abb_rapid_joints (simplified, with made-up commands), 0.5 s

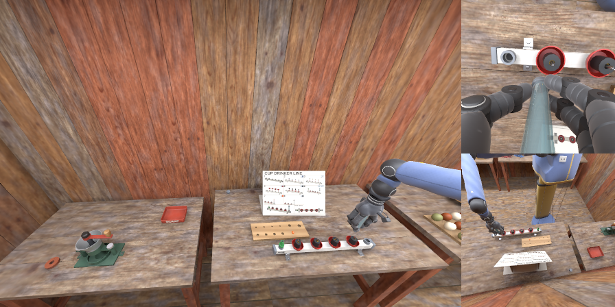R joints 81 93 -97 98 -73 -2 15, 488 -798 155, 0 0 -100, 18 98 0, 12, tips 0 -18 176, 15 17 178, -15 15 178. Torso joints 893. Base. Camera 141 -33 884, 85 -20 -49, -23 -97 -1
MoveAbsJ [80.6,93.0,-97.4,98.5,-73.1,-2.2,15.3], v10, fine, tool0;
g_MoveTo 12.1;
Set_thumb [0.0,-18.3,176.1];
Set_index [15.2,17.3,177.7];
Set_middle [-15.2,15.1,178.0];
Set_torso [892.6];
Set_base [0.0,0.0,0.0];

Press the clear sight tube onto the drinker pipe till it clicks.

MoveAbsJ [83.4,95.7,-104.1,93.5,-69.4,-1.0,7.9], v200, fine, tool0;
g_MoveTo 0.0;
Set_thumb [0.0,-15.4,175.6];
Set_index [15.2,14.3,176.7];
Set_middle [-15.2,12.9,177.5];
